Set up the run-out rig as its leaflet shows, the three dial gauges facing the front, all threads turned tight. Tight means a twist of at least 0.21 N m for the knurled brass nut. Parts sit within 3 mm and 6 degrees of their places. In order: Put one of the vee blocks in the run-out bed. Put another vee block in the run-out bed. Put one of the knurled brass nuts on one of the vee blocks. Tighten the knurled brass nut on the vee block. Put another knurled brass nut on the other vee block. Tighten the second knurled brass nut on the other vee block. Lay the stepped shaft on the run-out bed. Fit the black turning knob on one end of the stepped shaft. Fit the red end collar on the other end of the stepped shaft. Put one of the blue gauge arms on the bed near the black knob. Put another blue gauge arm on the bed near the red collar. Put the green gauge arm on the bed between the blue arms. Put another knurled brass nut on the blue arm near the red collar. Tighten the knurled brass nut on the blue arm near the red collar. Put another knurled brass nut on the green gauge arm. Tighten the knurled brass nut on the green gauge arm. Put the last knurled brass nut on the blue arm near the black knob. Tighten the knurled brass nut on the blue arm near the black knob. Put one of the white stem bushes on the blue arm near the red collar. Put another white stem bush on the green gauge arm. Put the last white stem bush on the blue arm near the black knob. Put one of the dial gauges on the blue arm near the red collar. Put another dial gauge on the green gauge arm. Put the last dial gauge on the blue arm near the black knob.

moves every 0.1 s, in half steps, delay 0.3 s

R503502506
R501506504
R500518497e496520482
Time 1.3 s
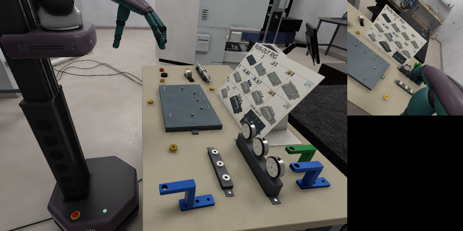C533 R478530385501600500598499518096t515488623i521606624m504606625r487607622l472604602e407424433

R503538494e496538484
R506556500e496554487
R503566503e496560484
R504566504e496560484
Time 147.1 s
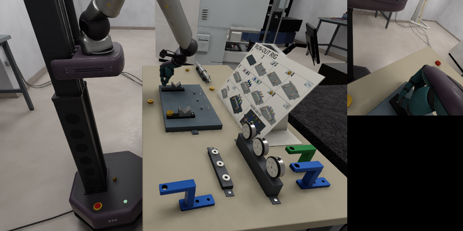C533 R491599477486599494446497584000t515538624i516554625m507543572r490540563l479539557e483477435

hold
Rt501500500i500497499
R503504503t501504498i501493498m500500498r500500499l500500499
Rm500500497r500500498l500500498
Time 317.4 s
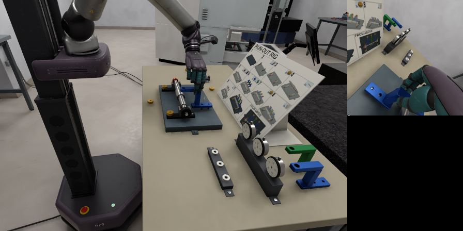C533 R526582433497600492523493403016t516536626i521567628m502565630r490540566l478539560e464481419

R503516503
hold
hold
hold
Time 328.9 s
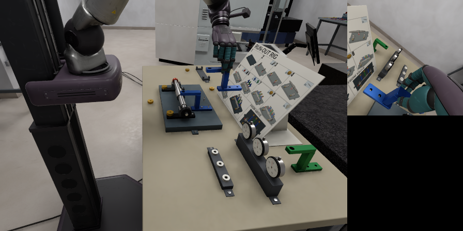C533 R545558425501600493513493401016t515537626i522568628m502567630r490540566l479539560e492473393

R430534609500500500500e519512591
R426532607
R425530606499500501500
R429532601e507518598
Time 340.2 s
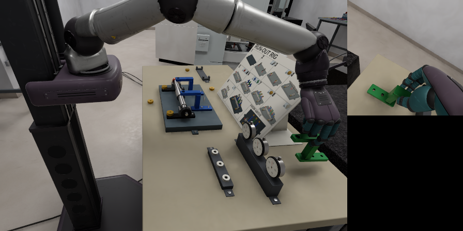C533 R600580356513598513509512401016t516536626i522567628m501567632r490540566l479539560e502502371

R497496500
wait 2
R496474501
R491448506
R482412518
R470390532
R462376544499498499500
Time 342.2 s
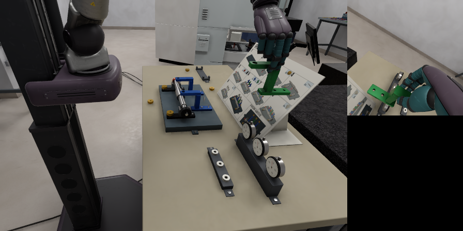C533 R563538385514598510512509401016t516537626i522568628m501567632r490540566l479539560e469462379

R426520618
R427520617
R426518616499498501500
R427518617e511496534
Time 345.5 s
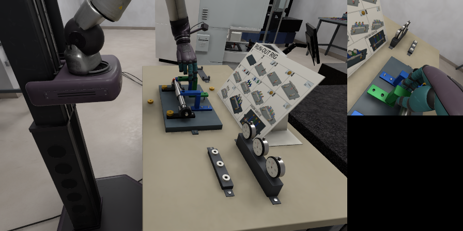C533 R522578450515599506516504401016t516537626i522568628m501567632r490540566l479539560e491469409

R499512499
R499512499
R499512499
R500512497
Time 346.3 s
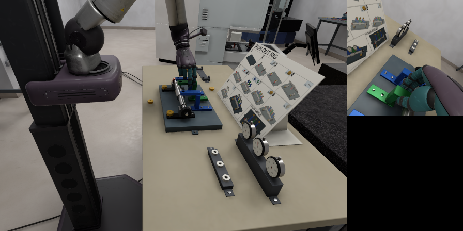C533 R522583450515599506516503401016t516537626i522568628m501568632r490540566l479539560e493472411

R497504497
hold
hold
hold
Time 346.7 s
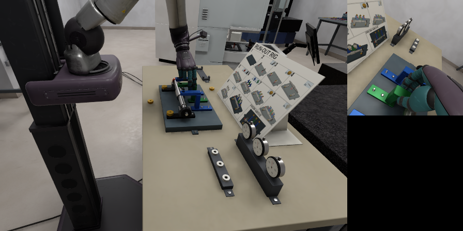C533 R522585450516599506516503401016t516537626i522568628m501567632r490540566l479539560e495474411

Rt498505498i499489497m501490497
R499494499t500501500i500498500m500498500
R499458499t500499500i500502500m500502500
R499420499t500499500i500505500m499505500
R497420497t500494499i499507499m500508498
R496450496t500488498i501508498m502507495
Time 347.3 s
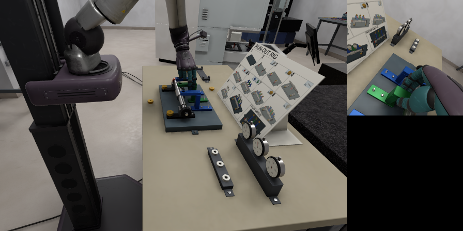C533 R522585450515599506516503401019t516533627i522567628m501567632r490540566l479539560e494473411

Rt500491498i502500498m504501495
Rt499495499i502496499m504497496
Rt499499499m503496498
Ri500497500m502497499 B499501500
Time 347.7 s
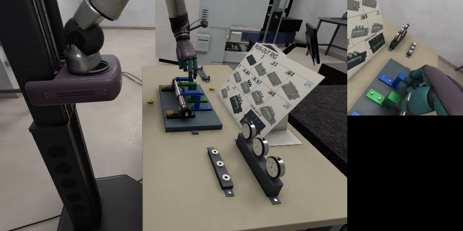C533 R521574449516599506516503401030t516529626i521574627m501574630r490540566l479539560e488467408

Rt500501500 B492506500
B480515500
Rm500499500 B469522500
B466525500
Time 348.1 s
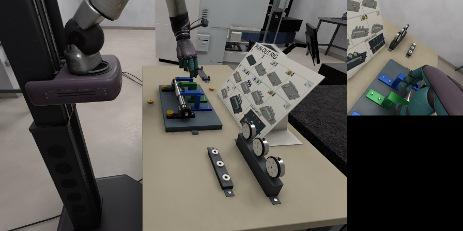C533 R522574450515599506516503401031t515524624i523570626m506570626r490540566l479539560e488467408

B472520500
B486511500
hold
hold
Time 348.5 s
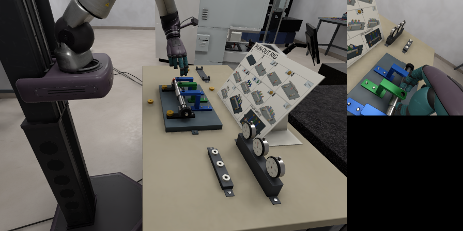C533 R507573456516599506516503401030t515525625i523569626m506569626r490540566l479539560e473467415

hold
hold
hold
hold
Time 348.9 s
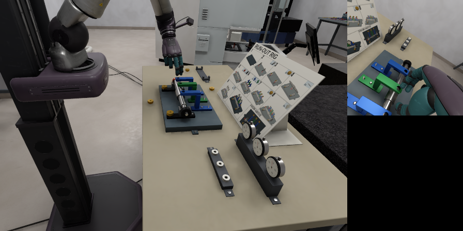C533 R507574455515599506516504401030t515525625i523569626m506569626r490540566l479539560e473467415

hold
B500500500
Rt500497501i500504501m500497498
Rt500486502i498516502m499485488
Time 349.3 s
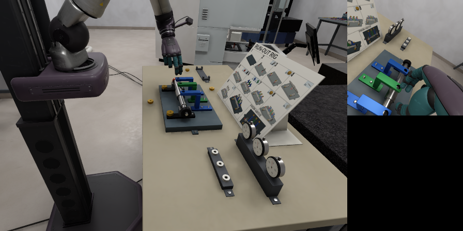C533 R506574456516599506516503401030t515525625i523569626m506569626r490540566l479539560e472466416

Rt500474501i496528501m499478471
Rt500469498i494529498m500481460
Rt500476497i494520496m501489466
Rt500487497m501496481
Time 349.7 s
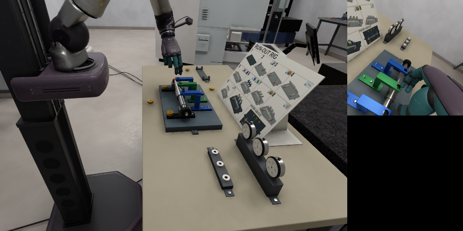C533 R506574456516599506516503401034t515521626i523575627m506564622r490540566l479539560e472466416

hold
Rm500500495
R496498501t500508501i499496501
R487488501499496501500t500511501i499489501
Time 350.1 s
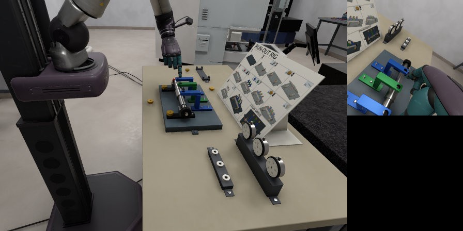C533 R506574456515599506516503401069t515490624i516604624m506543579r490540566l479539560e472466415

R475482500497488503500t500515501i499485501
R449506497496476507500t500512500i500487500
R426546494494466508500t500512500i500488500
R410580494493458513500t500513500i500487500
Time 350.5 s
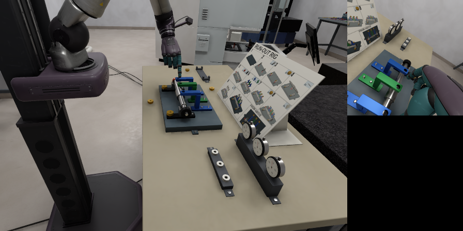C533 R506573456515599506517503401062t515495624i515600625m506543575r490540566l479539560e472466415

R405596495491456514500t500513500i500487500
R404596494490454513500t500511500i500489500
R407596494491456511500t500507499i501492499m500500499r500500499l500500499
R422590495493464510500t500499500i500497500m500501500r499500500e556564551
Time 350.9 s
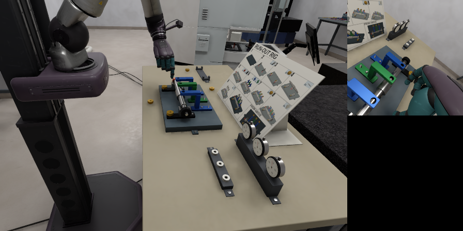C533 R493580455509600505536501407034t515512624i515580625m506543575r490540566l479539560e473467418

R445580498496474507500t500499500e552566544
R469554500t502516497i502483497m500500499r500500499l501500499
R484528501499494501500t500503500i500499500m500499500r500500501l501500500
Rt501514497i501488497m500500499r500500499l500500499
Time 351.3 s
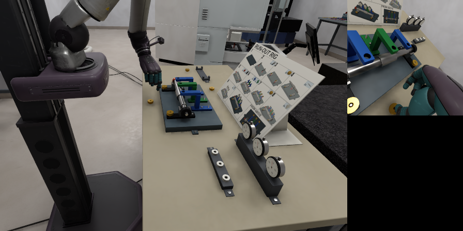C533 R479596453501600501557500418024t515519624i515572625m506544574r490540566l478539559e482477427

R496502501t499493501i499509501m500500501r500500501l500500501
Ri499507501
Ri499509502
hold
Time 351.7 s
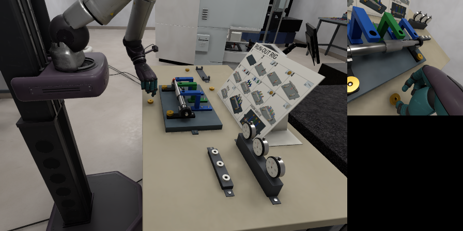C533 R476601453500600500561500421012t516527623i516565624m506543574r490540566l479539559e484480430

hold
R499502504
hold
hold
R497500503
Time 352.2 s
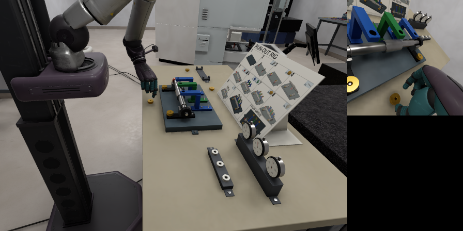C533 R476601453500600500561500421021t515522624i515572625m506543574r490540566l479539560e484480430

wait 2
R494522500
R493542499
R494556497
R496550499
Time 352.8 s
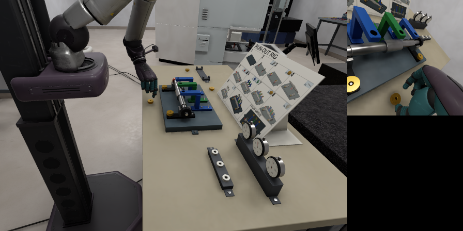C533 R476601454500600500561500421021t515522624i515572625m506543574r490540566l479539560e484480430

R497532500
hold
hold
hold
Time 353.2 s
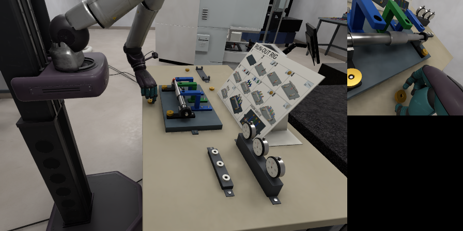C533 R476610453500600500561500421021t515522624i515572625m506543574r490540566l479539560e489488435

Rt500504500i500495500
hold
Rt500504501i500495500
Rt500503501i500495500
Rt500504500i500494500
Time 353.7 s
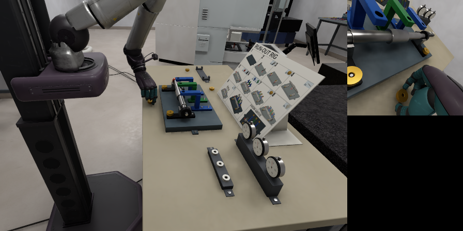C533 R476611453500600500561500421017t515524624i515569626m506543574r490540566l479539560e489489435

Rt500506500i500499500
Rt500506498i500495498r500500499
Rt501512497i501488496m500500497r500500497l500500498
Rt502517495i503481494
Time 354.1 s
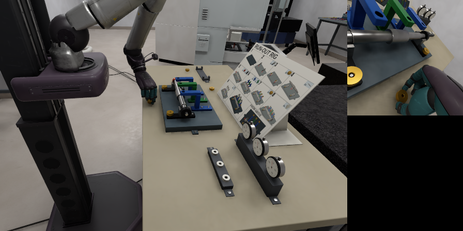C533 R476611453500600500561500421014t515526625i515566626m506543574r490540566l479539560e489489435

Rm500500497r500500497l501500497
Rt501518495m500500497r500500497
Rm500500497r500500497l501501498
Rm500500497r500500497l501500498
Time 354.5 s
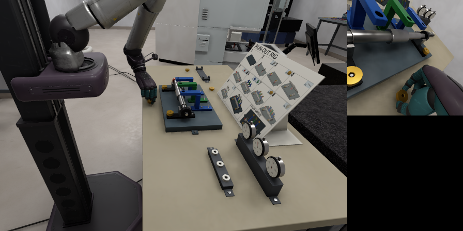C533 R476611453500600500561500421012t515528625i516565625m506544572r490540563l479539558e489489435

Rm500500497r500500497l500500498
hold
Rm500500497r500501497l500500498
Rl501498500
Rm500500498
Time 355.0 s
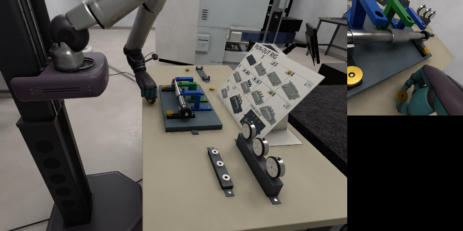C533 R476611453500600500561500421012t515528625i516565625m506544567r490540560l479540554e489489435

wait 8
R499478501500496500500
R500456503500490500500
R504440504499478499500
R510440504499466499500
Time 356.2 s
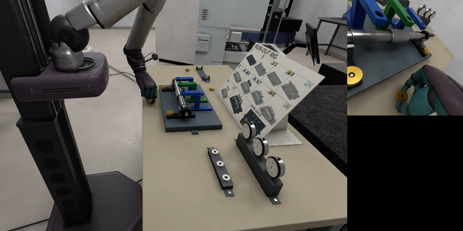C533 R476610453500600500561500421012t515528625i516565625m506544565r490541558l479538554e489488435

R514446506500456500500e461440449
R516450507500452500500e458442443
R514452506500452500500e455444440
R516452507500452500500
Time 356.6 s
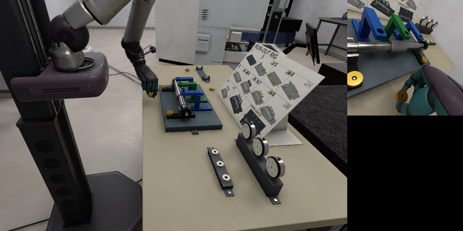C533 R477601453500600500571500430012t515528625i516565625m506544564r490541558l479538554e484480431

R516450507500452500500
R517452506499452499500
R516452507499452499500
R516452507500452500500
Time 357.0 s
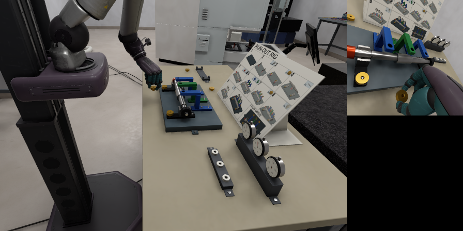C533 R480593454500600500588500453012t515528625i516565625m506544564r490541558l479538554e476470423

R516452507500452500500
R516452507500452500500
R518456507500454500500e405458459
R521460507500454500500
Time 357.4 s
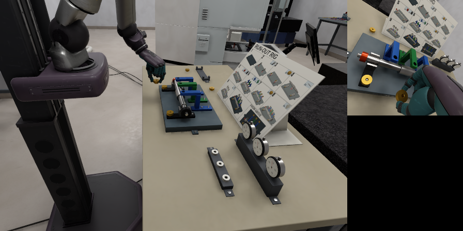C533 R484584455500600500599500483012t515528625i516565625m506544564r490541558l479538554e459457412

R525466509500452500500
R530470510501452499500
R534476511501452499500
R538484513500452500500
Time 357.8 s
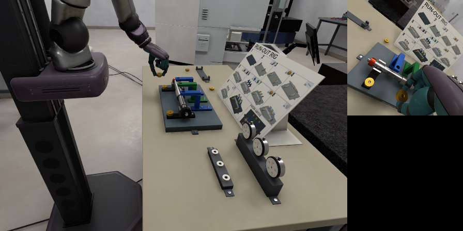C533 R487577456500600499600500507012t515528625i516565625m506544564r490541558l479538554e447452407

R541490513500452500500
R545494514500452500500
R547498513500454500500
R547500516500454500500
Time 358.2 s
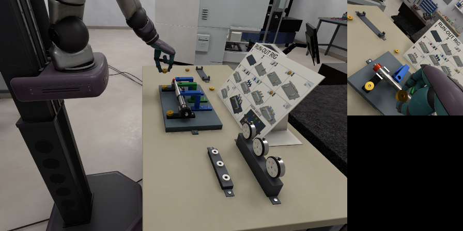C533 R493574458500600499594500535012t515528625i516565625m506544564r490541558l479538554e438449405

R547500516500452500500
R548500517503452500500
R548498517501452499500
R548500514501452499500
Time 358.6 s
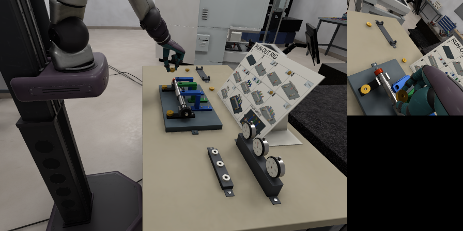C533 R502573460500600499581501559012t515528625i516565625m506544564r490541558l479538554e442451404

R547500513500452500500
R547500513500454500500
R547500513500454500500
R547502516500454500500
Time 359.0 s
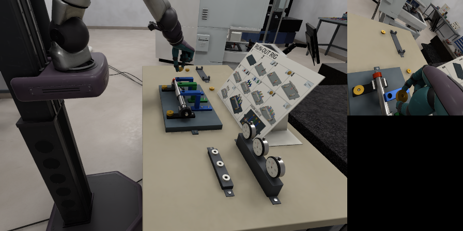C533 R511573463500600500557500582012t515528625i516565625m506544564r490541558l479538554e450453409

R545504514500452500500
R542508514500452500500e568540506
R538512513500452500500
R537518511500452500500
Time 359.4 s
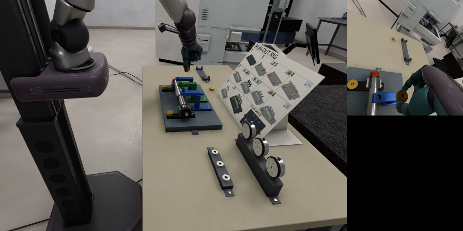C533 R519573465500600500536500593012t515528625i516565625m506544564r490541558l479538554e456456410

R534524511500454500500
R532528510500454500500
R527534510500452500500
R524538510500452500500
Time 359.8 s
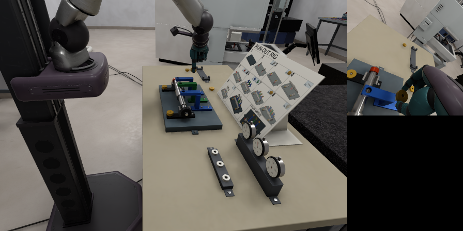C533 R526575467500600500508500600012t515528625i516565625m506544564r490541558l479538554e467462411

R520544509499452499500
R520546509499452499500
R520546509500452500500
R518548507500454500500
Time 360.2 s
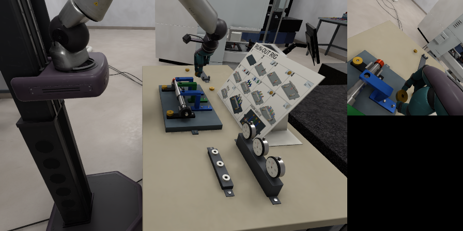C533 R532582468500600500477500597012t515528625i516565625m506544564r490541558l479538554e480474412

R514554506500464500500
R508558506500474500500
R503544503500486500500
hold
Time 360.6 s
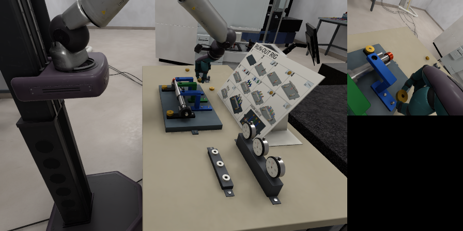C533 R535591469500600500452500588012t515528625i516565625m506544564r490541558l479538554e488485415

hold
hold
hold
R499500501
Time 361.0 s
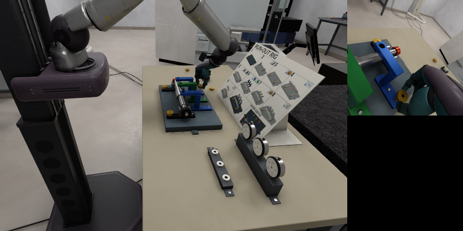C533 R536596469500600500447500585012t515528625i516565625m506544564r490541558l479538554e491490416

R499502501
R500506500
R500508500499498499500
R500510500
R500510500
R499510501499500501500
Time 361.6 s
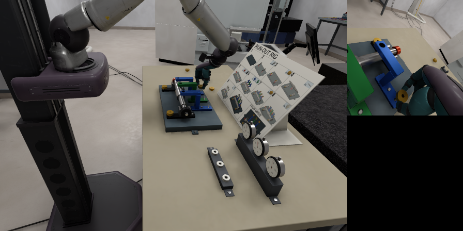C533 R536597469500600500447500585012t515528625i516565625m506544564r490541558l479538554e492490416

R499508501
R497508503
R497510500
R497512500
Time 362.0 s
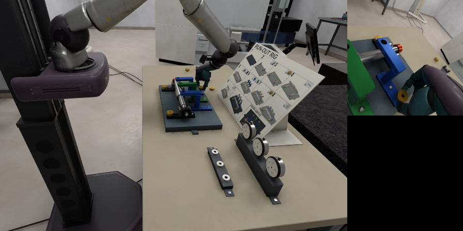C533 R537599469500600499446501584012t515528625i516565625m506544564r490541558l479538554e492492417

R497512500
hold
R497504503
hold
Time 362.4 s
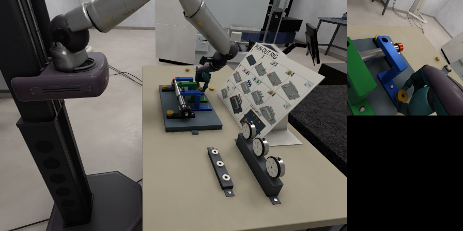C533 R537601469499600499446501584012t515528625i516565625m506544564r490541558l479538554e493493417

hold
Rt500505499i499497499m500500509r500499508l500501505
Rt501511497i501491497m500500507r500500506l500502504
Rt502518495i502484495m500500503r499501502l500502501
Rt501519495i502482495m500500497r500500497l501500497
Ri502483495r500500497l501500498
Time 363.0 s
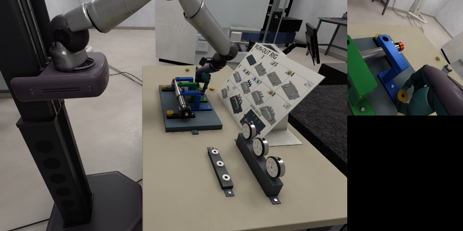C533 R537601469499600499446501584012t515528625i516565625m506543566r491540559l479538555e493493417

Rm500500497r500500497l500500498
Rm500500497r500501497l500500498
Rt501516495i502484495m500500501r500500501l500500501
Rt500502499i500499499m500500503r500499503l501500503
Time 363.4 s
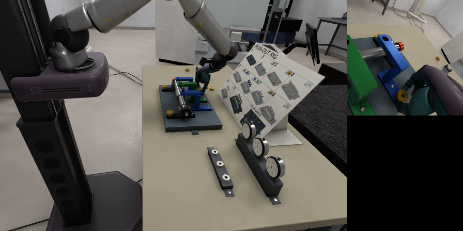C533 R537601469499600499446501584011t515528625i515565625m507543568r490540560l479539555e493493417

Rt500495500i500505500m500500505r500499504
Rt496496500i504504500r500500503l501500503
Rt490499500i510501500m500500503r500500503
Rt485505500i514496500m500500502l500500502
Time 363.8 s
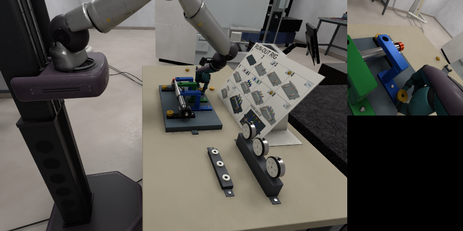C533 R537601469499600499446501584012t515527624i515565625m507543568r491540560l479539556e493493417

Rt486508500i513493500m500500502r500500502
Rt494509500i506491500l500500501
Rt505513500i498487498m500501502r500500501l500500501
Rt513517498i492483495r500500501
